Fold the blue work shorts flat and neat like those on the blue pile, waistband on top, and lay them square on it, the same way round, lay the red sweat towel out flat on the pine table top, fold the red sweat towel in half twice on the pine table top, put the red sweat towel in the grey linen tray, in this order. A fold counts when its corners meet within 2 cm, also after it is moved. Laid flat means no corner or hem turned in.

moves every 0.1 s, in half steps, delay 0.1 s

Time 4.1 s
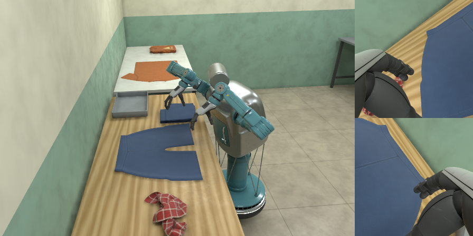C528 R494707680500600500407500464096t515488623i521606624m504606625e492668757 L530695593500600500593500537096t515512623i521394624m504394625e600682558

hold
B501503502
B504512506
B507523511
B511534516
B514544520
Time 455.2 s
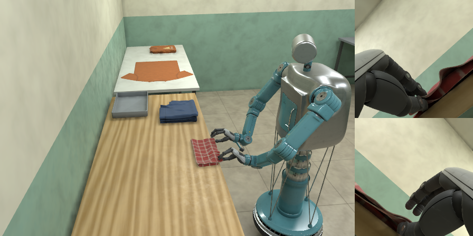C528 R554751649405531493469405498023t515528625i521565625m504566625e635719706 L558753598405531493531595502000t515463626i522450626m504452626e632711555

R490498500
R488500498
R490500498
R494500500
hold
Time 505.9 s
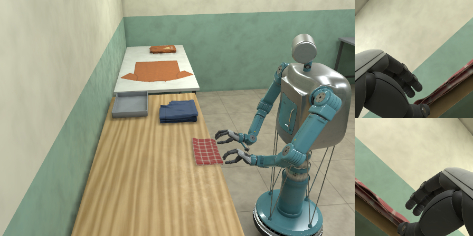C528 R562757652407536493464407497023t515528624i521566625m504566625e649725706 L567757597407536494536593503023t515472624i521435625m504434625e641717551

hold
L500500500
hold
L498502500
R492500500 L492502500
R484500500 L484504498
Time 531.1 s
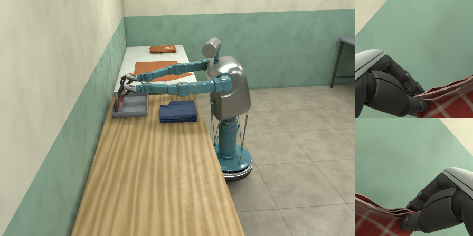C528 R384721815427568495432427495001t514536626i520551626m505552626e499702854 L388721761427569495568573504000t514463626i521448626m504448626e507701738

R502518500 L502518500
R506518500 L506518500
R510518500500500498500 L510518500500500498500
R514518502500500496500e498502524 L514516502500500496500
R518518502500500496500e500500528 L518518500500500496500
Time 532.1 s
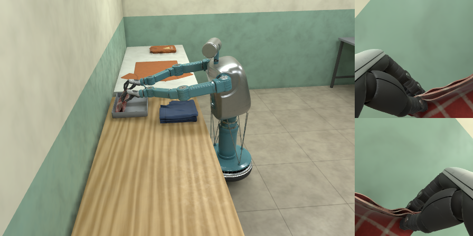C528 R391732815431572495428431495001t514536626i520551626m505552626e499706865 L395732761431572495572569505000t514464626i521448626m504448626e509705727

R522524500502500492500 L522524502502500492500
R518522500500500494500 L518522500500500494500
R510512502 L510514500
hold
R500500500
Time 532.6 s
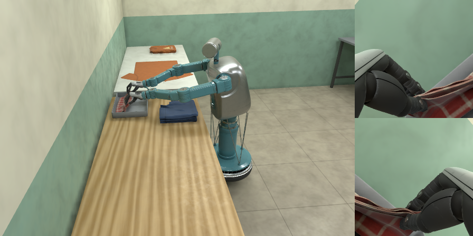C528 R396737815434575495425434494001t514536626i520551626m505552626e500708868 L400737762435576495575566505000t514464626i521448626m504448626e510706724

hold
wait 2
L500500502
hold
L500500502
hold
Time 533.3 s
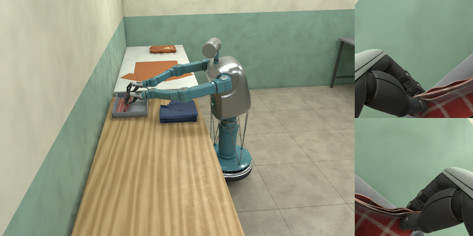C528 R396737815434575495425434494001t514536626i520551626m505552626e500708868 L400737762435576495575566505000t514464626i521448626m504448626e510706724

hold
hold
R504502500500500498500 L504502500500500498500
R508504500 L508504500
R512506502500500496500 L512506500500500498500
R514508502 L514508500500500496500
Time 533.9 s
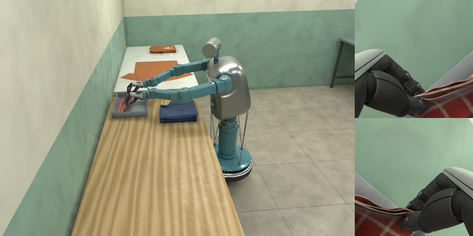C528 R397738815436576495424435494001t514536626i520551626m505552626e500708869 L401738762436576495576565505000t514464626i521448626m504448626e510706723

R514510502502500496500 L514510502500500494500
R516512500502500494500 L516510500500500494500
R516514500500500494500 L516512500500500496500
R518516500500500496500 L518516502502500496500
R518516502500500496500 L518516502500500494500
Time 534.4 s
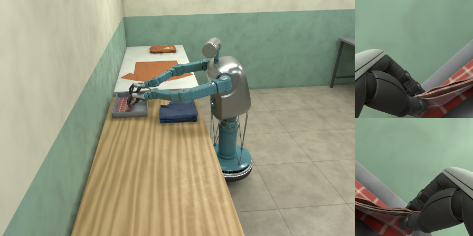C528 R402741816439579495421439494001t514536626i520551626m505552626e500709873 L406741762439579495579561505000t514464626i521448626m504448626e511707720

R516516502500500494500 L516516500500500494500
R514516502500500494500e500496508 L516516500500500496500
R514518500500500494500 L514518500500500494500
R514516500500500494500 L514518502500500494500e500496496
R514516500500500494500 L512516502500500494500
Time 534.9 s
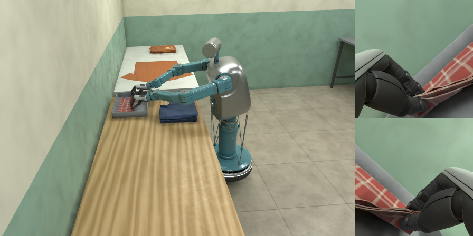C528 R406746816443582496418443494001t514536626i520551626m505552626e501709875 L410746763443582495582557505000t514464626i521448626m504448626e512708718

R512514502500500494500 L510514500500500494500
R510514502500500494500 L510512500502500494500
R508510500502500496500 L510510500502500494500
R506508500502500496500 L508508500500500496500
hold
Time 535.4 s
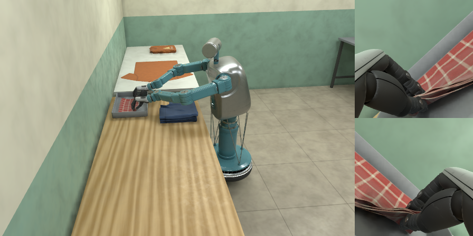C528 R409749816447585496416447493001t514536626i520551626m505552626e501710876 L413749763447585496585553506000t514464626i521448626m504448626e512708717

hold
R500500500
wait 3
Rt502523492
Rt502517494i500492497m500497497 Lt502485495i499508497m500502498
R500498500t501503497i501505500m499507499 Lt501498498i500496500m500492500
Rt501491498i501510499m499515500 Lt501509499i500490499m500485500
Rt501489498i500518500m500515500 Lt501512499i500484500m500485500
Rt501488499i500518499m500511500 L500498500t501513499i500483499
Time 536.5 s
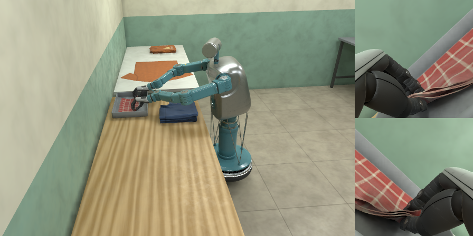C528 R409749816447585496415447493012t515533624i521556626m504562625e501710876 L413749763447585496585553506012t515467625i521442626m504438625e512708717

Rt500494500i500511500m500504500 Lt500506500i500491500
Ri500503500m500501500 Li500498500
Li500501500
Rt500501500
R502498500 L502498500
R504498500 L504498500
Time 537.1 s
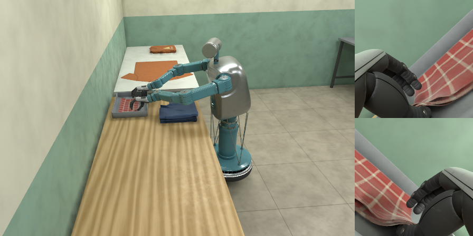C528 R409749816447585496415447493030t515525624i521569626m504569625e501710876 L413749763447585496585553506030t515476625i521431625m504431625e512708716

R504498500 L504498500
R506498500 L506500500
R508498500 L508500500
R510500500 L510498500
R512500502500500498500 L512498500500500498500
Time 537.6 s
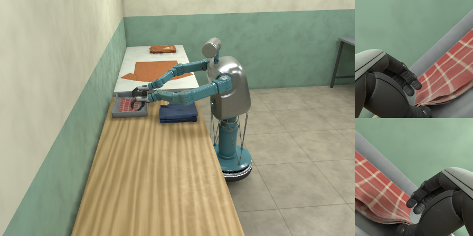C528 R411749816447585496415447493030t515525624i521569626m504569625e502710878 L415749763447585496585553506030t515476625i521431625m504431625e513708715

R514498502 L514498502
R516496502500500498500 L514498502500500498500
R516498500500500496500 L514496502500500496500
R514496500500500496500 L514494500500500496500
R510490502500500496500 L512490500500500496500
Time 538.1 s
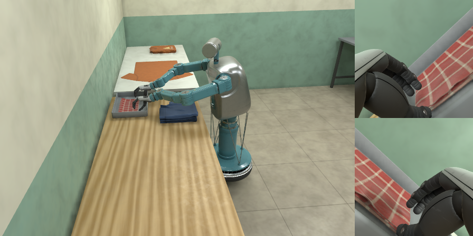C528 R415748817449586496414449493030t515525624i521569626m504569625e502709880 L419748763450586496586550506030t515476625i521431625m504431625e514707712

R508484500500500494500 L508486500500500494500
R504478500500500492500 L504478502500500492500
R504474500500500492500e494472500 L502474500500500492500
R502468500500500490500 L502466500502500490500
R502462500502500488500 L502462500502500488500e494464502
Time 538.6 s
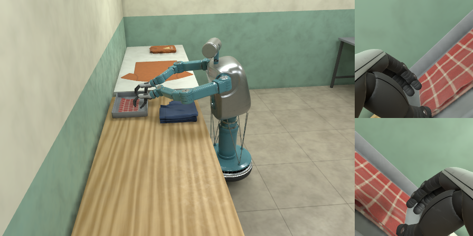C528 R417742817456590496411455493030t515525624i521569626m504569625e501703881 L421742763456590497590544506030t515476625i521431625m504431625e513702712

R500460498502500486500 L500462500500500486500
R500462498500500486500 L500462500500500486500
R500466500500500488500 L500466500500500488500
R500472502502500490500 L500472500500500490500
R500478500502500492500 L498478500500500492500
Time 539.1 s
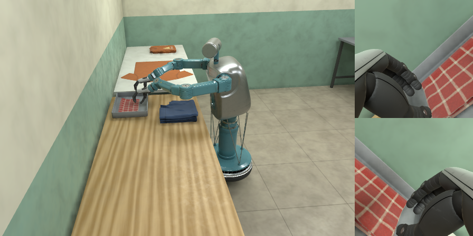C528 R417732817466594498406466493030t515525624i521569626m504569625e500696879 L421732763467594497594533506030t515476625i521431625m504431625e512694713

R500486500500500494500 L500486500502500494500
R500492500 L500492500
L500496500
hold
hold
R500490500500500498500t500495500i500504500m500504500 L500490500500500498500t500504500i500496500m500496500
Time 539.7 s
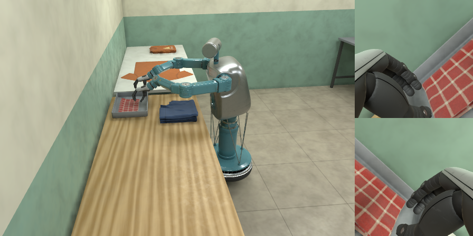C528 R417730817469595498405469493030t515525624i521569626m504569625e500695879 L421730763469595498595531507030t515476625i521431625m504431625e512693714

R502480500500500496500t500490500i500510500m500510500 L502480500500500496500t500510500i500490500m500490500
R504470500500500496500t500485500i500515500m500515500 L504470500500500496500t500515500i500485500m500486500
R504466500500500496500t500483500i500517500m500517500 L504466500500500496500t500517500i500483500m500483500
R504460500500500494500t500482500i500517500m500518500 L504460502500500494500t500518500i500483500m500483500
R506458500502500494500t500483500i500517500m500518500e500468492 L504458502500500494500t500518500i500483500m500482500e500468508
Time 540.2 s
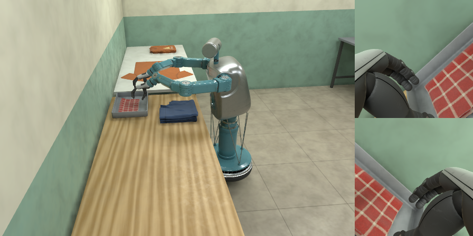C528 R418724817472596498404472493064t515508624i521587626m504587626e500691878 L422724764472596498596528507064t515492625i521413626m504414626e512689715

R506454500502500494500t500485499i500513499m500517500 L504454500500500494500t500516499i500487500m500483500
R506454502500500492500t500489498i500509498 L506452500500500492500t500511498
R504456500500500492500i500504499 L506456500500500492500i500495498
R504456500500500494500 L504456500500500494500
R504458500500500494500i500504499 L504458500500500494500
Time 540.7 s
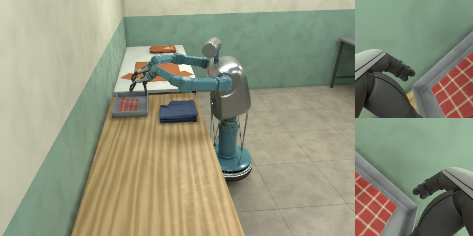C528 R420712817479598498403478492096t515489623i521603625m504606626e500683875 L424711764479598498598521507096t515512623i521398625m504394626e512681717

R504462502t500499500 L504462500
R504470500500500496500 L502470500500500496500
R502476498500500496500 L502478500
L502486502500500498500
R500496502
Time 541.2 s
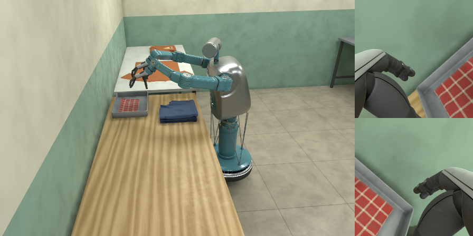C528 R421703817483598498402482492096t515488623i521604625m504606626e500679873 L425703764483598498598517507096t515512623i521398625m504394626e512677720

R500500502
hold
hold
hold
hold
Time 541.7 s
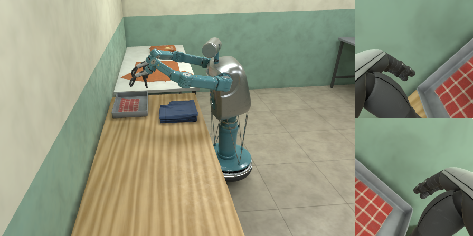C528 R421703817483598498402482492096t515488623i521604625m504606626e500679873 L425703764483599498598517507096t515512623i521398625m504394626e512677720

hold
hold
hold
hold
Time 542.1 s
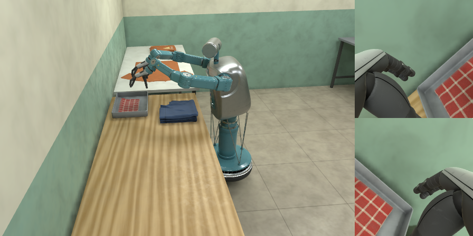C528 R421703817483598498402482493096t515488623i521604625m504606626e500679873 L425703764483599498598517507096t515512623i521398625m504394626e512677720

hold
hold
hold
hold
hold
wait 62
done
